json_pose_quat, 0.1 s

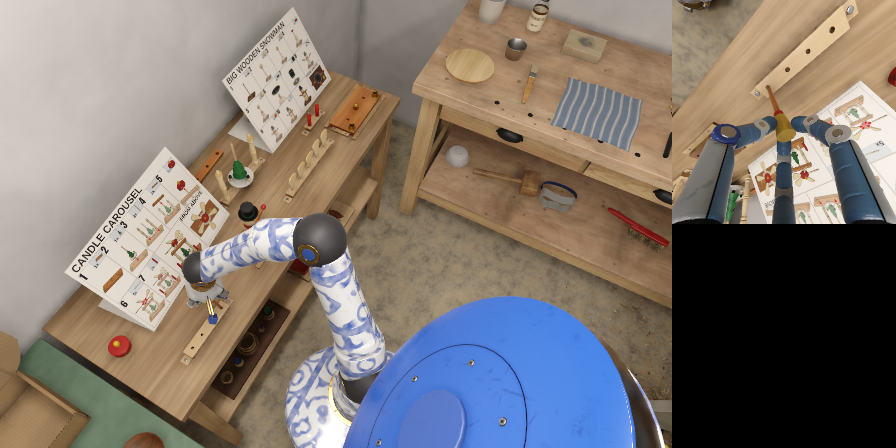R 531 -22 125, 25 -5 -97, 92 33 22, 17, tips 0 -18 147, 15 9 147, -12 7 147. Base. Camera 5 232 1281, 25 -45 -86, -87 -48 0
{"arm": {"position": [0.531, -0.022, 0.125], "rotation": [0.119, 0.577, 0.806, 0.052], "gripper": 0.017, "thumb": [0.000, -0.018, 0.147], "index": [0.015, 0.009, 0.147], "middle": [-0.012, 0.007, 0.147]}, "base": [0.000, 0.000, 0.000]}

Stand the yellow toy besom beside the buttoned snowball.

{"arm": {"position": [0.532, -0.022, 0.125], "gripper": 0.001, "thumb": [0.000, -0.008, 0.143], "index": [0.003, 0.001, 0.141], "middle": [-0.003, 0.002, 0.142]}}
